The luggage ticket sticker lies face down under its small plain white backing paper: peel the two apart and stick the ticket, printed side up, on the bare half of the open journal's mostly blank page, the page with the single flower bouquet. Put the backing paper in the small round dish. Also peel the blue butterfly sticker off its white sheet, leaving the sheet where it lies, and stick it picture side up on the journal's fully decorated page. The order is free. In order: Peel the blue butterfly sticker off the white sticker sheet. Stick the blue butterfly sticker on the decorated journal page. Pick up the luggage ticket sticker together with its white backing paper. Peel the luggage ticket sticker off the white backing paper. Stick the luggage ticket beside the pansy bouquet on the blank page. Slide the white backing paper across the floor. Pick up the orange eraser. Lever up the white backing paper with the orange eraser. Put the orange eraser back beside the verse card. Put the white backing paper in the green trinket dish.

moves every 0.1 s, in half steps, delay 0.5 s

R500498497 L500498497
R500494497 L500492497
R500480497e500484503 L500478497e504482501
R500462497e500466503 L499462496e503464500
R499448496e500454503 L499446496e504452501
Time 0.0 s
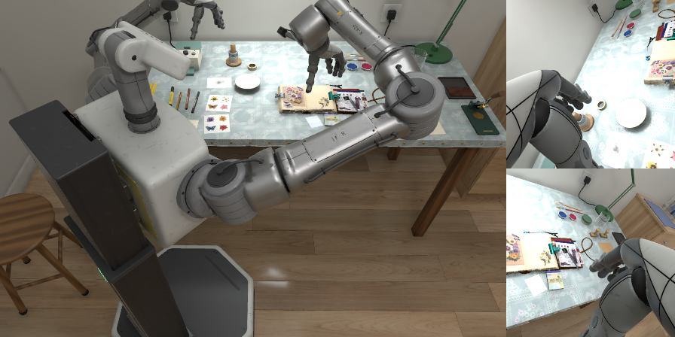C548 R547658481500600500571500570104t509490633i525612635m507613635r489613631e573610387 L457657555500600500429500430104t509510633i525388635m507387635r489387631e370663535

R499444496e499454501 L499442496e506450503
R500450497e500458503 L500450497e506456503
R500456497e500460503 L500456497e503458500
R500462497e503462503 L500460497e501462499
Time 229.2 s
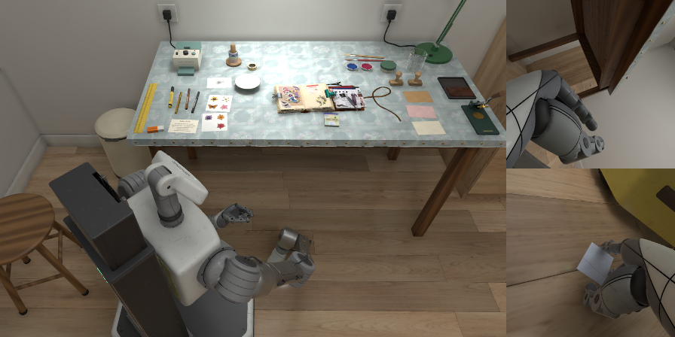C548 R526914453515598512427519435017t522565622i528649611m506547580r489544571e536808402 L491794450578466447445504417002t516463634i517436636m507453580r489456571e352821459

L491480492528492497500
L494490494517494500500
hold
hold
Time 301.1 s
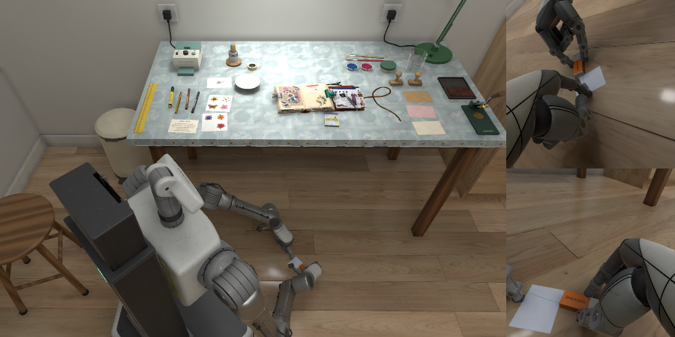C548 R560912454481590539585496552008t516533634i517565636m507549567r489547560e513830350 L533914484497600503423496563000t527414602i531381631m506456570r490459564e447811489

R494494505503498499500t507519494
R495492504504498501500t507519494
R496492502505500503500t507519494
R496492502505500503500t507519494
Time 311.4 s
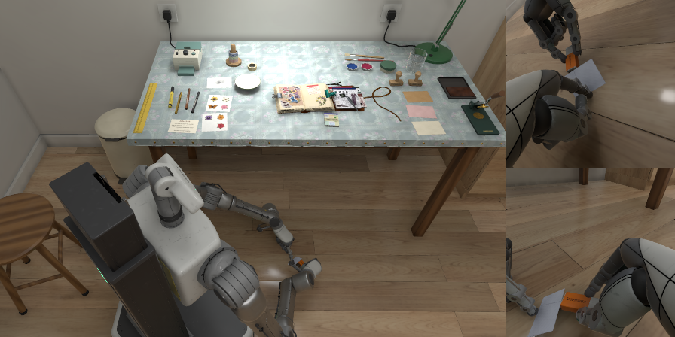C548 R558905456477587543585497552007t516534634i517565636m507548567r489547560e517828346 L533913484497600502423496563000t527414602i531382632m506456570r490459564e448811489

Li500501500
hold
hold
hold
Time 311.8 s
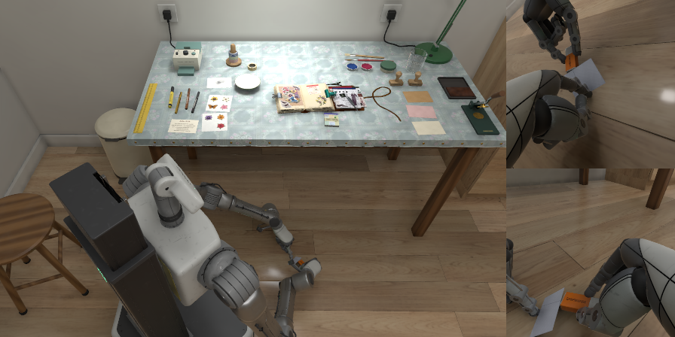C548 R558905456477587543585497552007t516534634i517565636m507548567r489547560e517828346 L533914484497600503423496563000t527414602i531381631m506456570r490459564e448811489

R497500501
R496500502
R494498505
R496498507
R493498507
R493500507
R493500507 Li500502501
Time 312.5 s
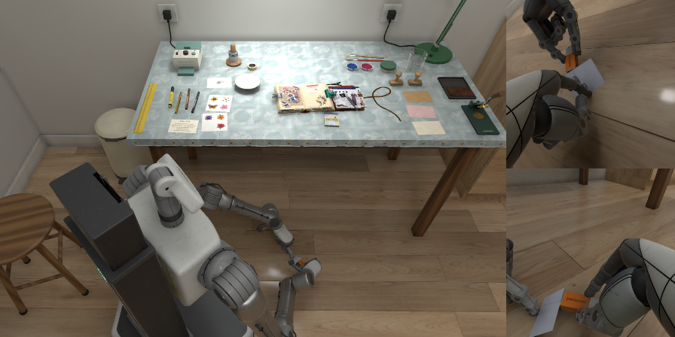C548 R558905456477587543585497552007t516534634i517565636m507548567r489547560e517828346 L533914484496600503423496563000t527414602i531381631m506456570r490459564e448811489

R496502507
R494504505
R494504505
R495504504
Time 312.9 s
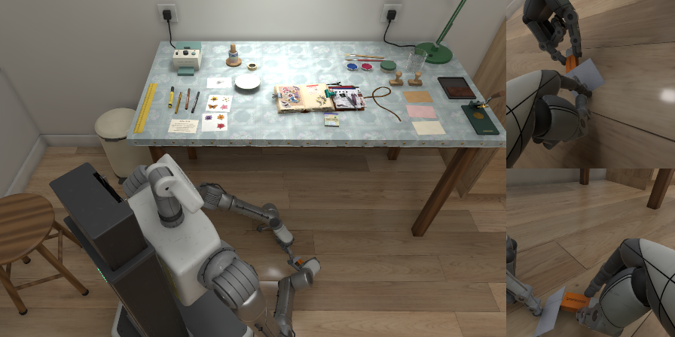C548 R557905457477587543585497552007t516534634i517565636m507548567r489547560e516829347 L533914484496600503423496563000t527414602i531381631m506456570r490459564e448811489

R495504504
R494504505
R494504505
R497502505
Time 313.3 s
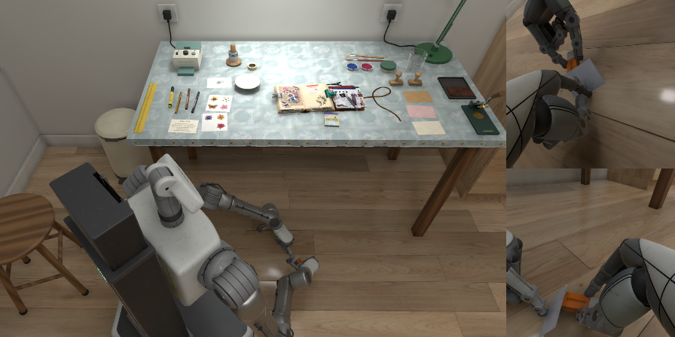C548 R555905458477587543585497552007t516534634i517565636m507548567r489547560e515829349 L533914484496600503423496563000t527414602i531381631m506456570r490459564e448811489

R498502503
R498500503
R496500502
Li500502501
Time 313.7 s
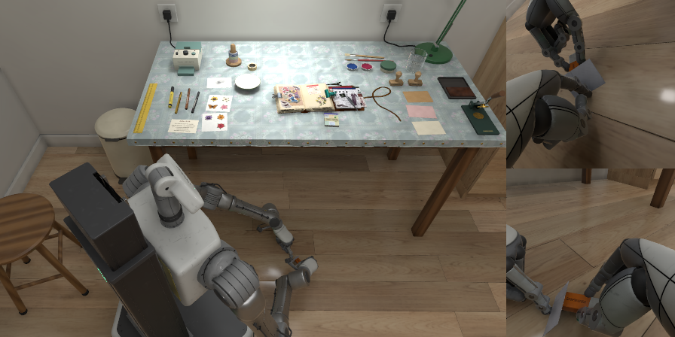C548 R554907459477587543585497552007t516534634i517565636m507548567r489547560e513830350 L533914484496600503423496563000t527414602i531381631m506456570r490459564e448811489

Rt505527490
hold
Ri506470486
hold
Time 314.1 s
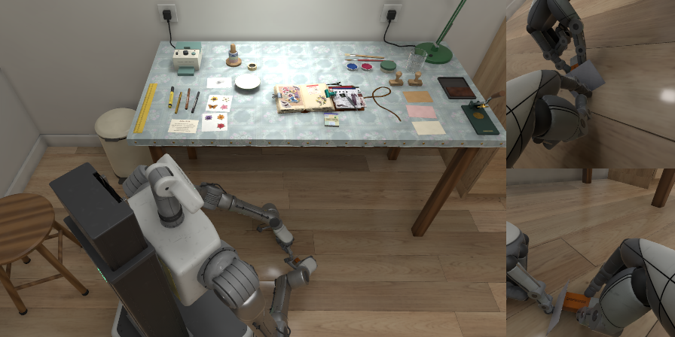C548 R554907460477587543585497552007t516534634i517565636m507548567r489547560e512830351 L533914484496600503423496563000t527414602i531381631m506456570r490459564e448811489

Li500502501
hold
R499498502
hold
Li500502500
hold
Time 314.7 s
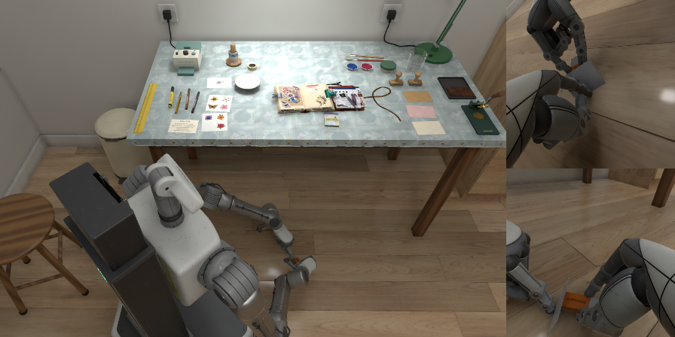C548 R553907460477587543585497552007t516533634i517565636m507548567r489547560e512831351 L533914484497600503423496563000t527414602i531381631m506456570r490459564e448811489

hold
L497500501
L497496501
L495490504
L493486507i500503501
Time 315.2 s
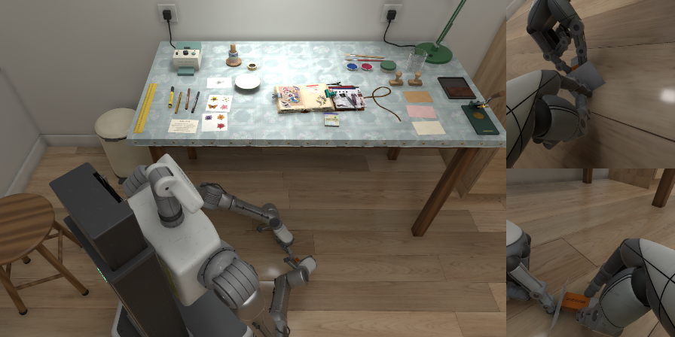C548 R553907461477587543585497552007t516533634i517565636m507548567r489547560e512831352 L533914484497600503423496563000t527414602i531381631m506456570r490459564e448811489

L492480509499502497500i500500501
L492476512496502495500i500499500
R500500500 L497470512493504493500i500498499
R499504502 L501466513491506489500i500499499
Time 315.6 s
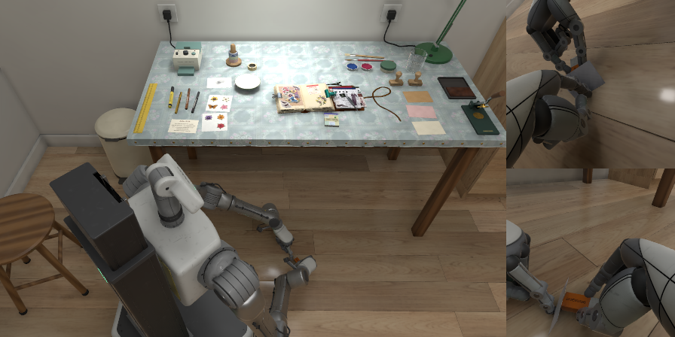C548 R553907461477587543585497552007t516533634i517565636m507548567r489547560e512831351 L532913484496600503423495563000t527414602i531382631m506456570r490459564e447811490

R498504503 L503466509489508488500
R496504502 L503472509491508489500
R497504501 L502482504493504493500
R499504502 L501492503
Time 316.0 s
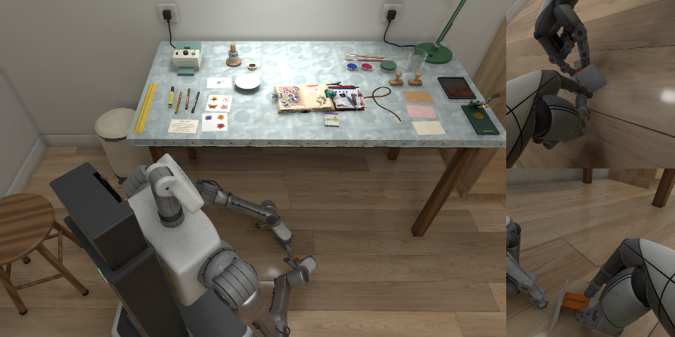C548 R553907461477587543585497552007t516533634i517565636m507548567r489547560e512831351 L531909486498600502423497564000t527414602i531382632m506456570r490459564e443810494

hold
hold
hold
hold
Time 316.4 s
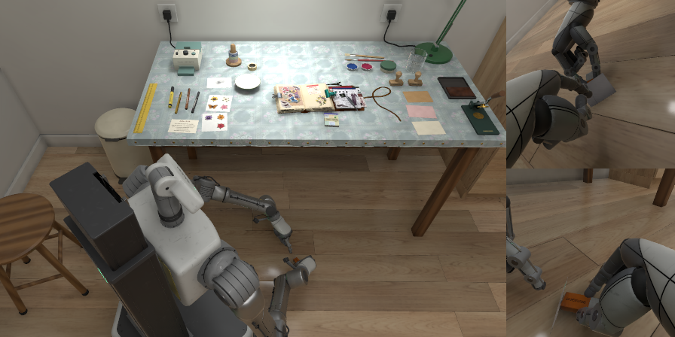C548 R552909461477587543585497552007t516533634i517565636m507548567r489547560e511831353 L532903488506600496427507568000t527414602i531382631m506456570r490459564e440809498

Rt504527489
Rt504527489 L500496500
Rt504527489
Rt504528489
Rt504528490
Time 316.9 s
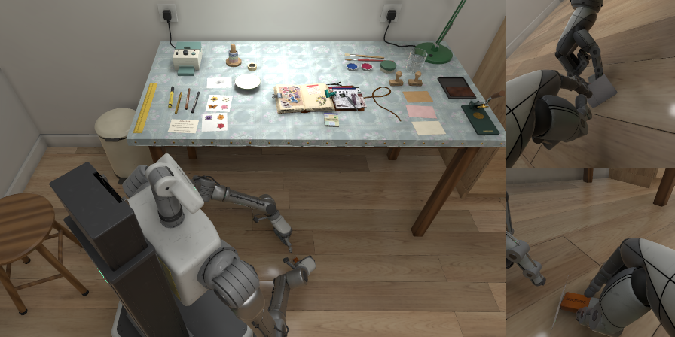C548 R553909461477587543585497552007t516533634i517565636m507548567r489547560e511831353 L532903488506600494427508568000t527414602i531382631m506456570r490459564e439809498

Rt504528490
Rt504528490
Rt504528489 Lt498507508i498501501m500500499
Rt504528489 Lt493528524i493502502m501500502r500500501
Rt504528489 Lt486568534i490505503m501498506r500499504
Rt504528489 Lt485580525i489506503r500499505
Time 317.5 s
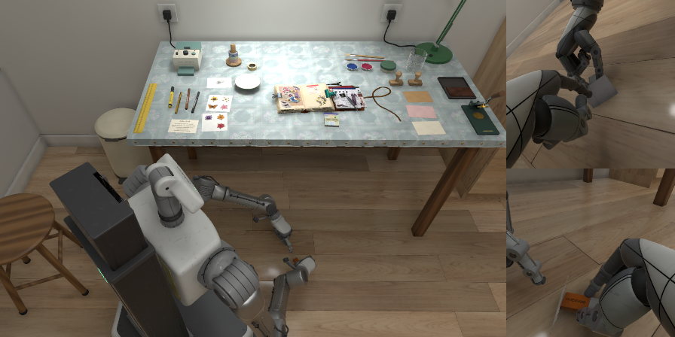C548 R553909461477587543585497552007t516533634i517565636m507548567r489547560e511831353 L532903488506600494427508568000t527414602i531382631m506456570r490459564e439809498

Rt504528489 Lt489566509i492505502m500497508r500499505
Rt504528489 Lt494538497m500498505r500498504
Rt504528489 Lt498517496i498501500
Rt504528489
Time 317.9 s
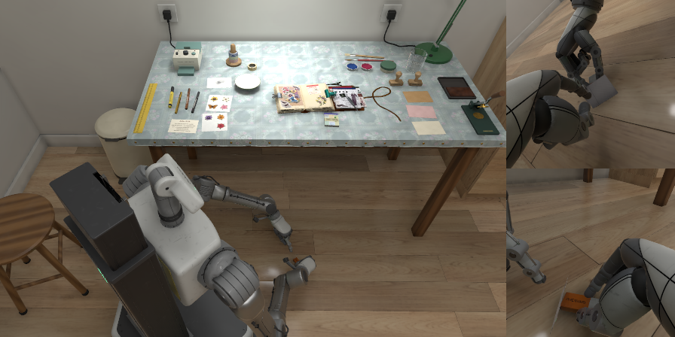C548 R553909461477587543585497552007t516533634i517565635m507548567r489547560e511831353 L532903488506600494427508568000t523429617i527382632m506457571r490459564e439809498

Rt504528489 Lt500499500i499501500
Rt504528489 L499494497t501494501i500503501
Rt504528489 L501492496t502490501i500506500
Rt504528489 L504488493t502489500i500508500
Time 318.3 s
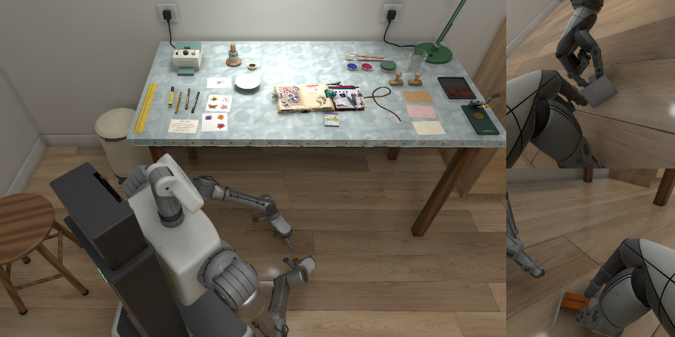C548 R553909461477587543585497552007t516533634i517565635m507548567r489547560e511831353 L532903488506600494427508568069t509506634i517388634m506453580r490457570e439809498

Rt504528489 L506486492t502490500i500509500
Rt504528489 L507484490t502491500i500509500
Rt504528490 L506486492t502491500i500510500
Rt504528490 L507486490t502490500i500509499
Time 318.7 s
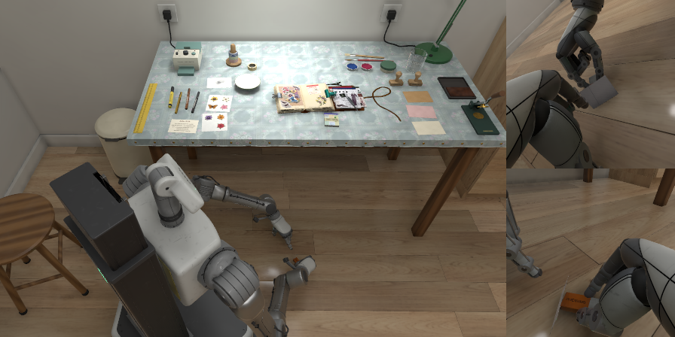C548 R553909461477587543585497552007t516533634i517565635m507548567r489547560e511831353 L532902487506600494427508568066t509505634i516393636m506453580r490457571e439809499

Rt504528489 L506486492t502490500i500509500
Rt504528489 L507486490t502490500i500509500
Rt504528489 L507488490t502491500i500511500
Rt504528489 L508492488t501493500i500511500
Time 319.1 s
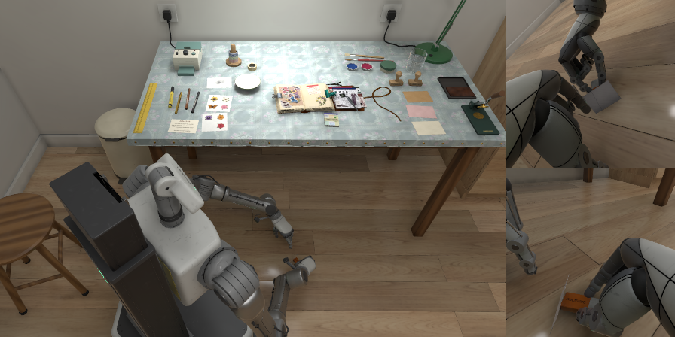C548 R553909461477587543585497552007t516533634i517565635m507548567r489547560e511831353 L533900486506600494427508568048t511493634i516405636m506453580r490457571e439809499

Rt503528489 L508494488t501493500i500511500
Rt503528489 L509496487t501493500i500505500
Rt503528490 L509498487t500501500
Rt503528490 L509498487t500492498i501512497m500500499r500500499
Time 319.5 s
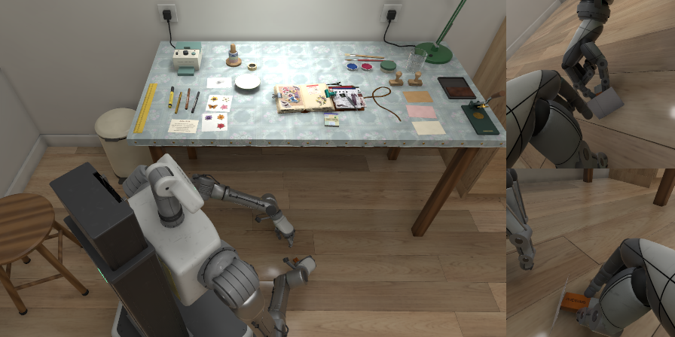C548 R553909461477587543585497552007t516533634i517565635m507548567r489547560e511831353 L535897484506600494427508568030t513481634i516416636m506453580r490457571e439808500

Rt503528490 L509498487t500501500i500502500m500500501r500500501
Rt503528489 L509498487t500499500
Rt503528489 L507500486t500493499i500506499m500500499r500500499e512496496
Rt503528489 L507500486t500501500i499498500m500499500r499500500e512496496
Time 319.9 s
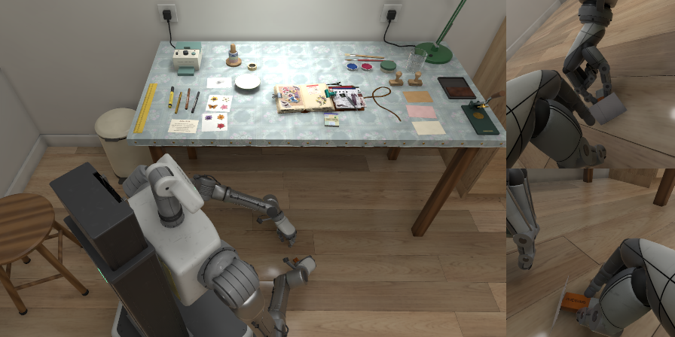C548 R553909461477587543585497552007t516533634i517565635m507548567r489547560e511831353 L537897482506600494427508568016t515472634i517427636m507453580r490457571e440808499

Rt503528489 L509498487t500499500i500500499
Rt503528489 L512496486i499494501m500500501r500500501
Rt503528489 L511498488t500500501
Rt503528490 L509498487
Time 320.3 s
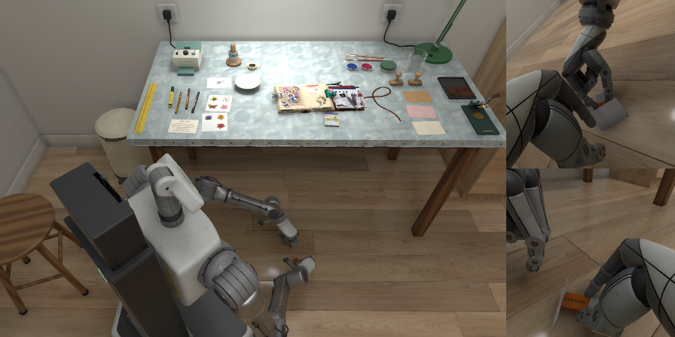C548 R553909461477587543585497552007t516533634i517565635m507548567r489547560e511831353 L539897479506600494427508568014t515471634i517430635m507453581r490457572e442809497

Rt503528490 L509498487
Rt503528489 L509498487
Rt503528489 L509500487
Rt503528489 L509498487
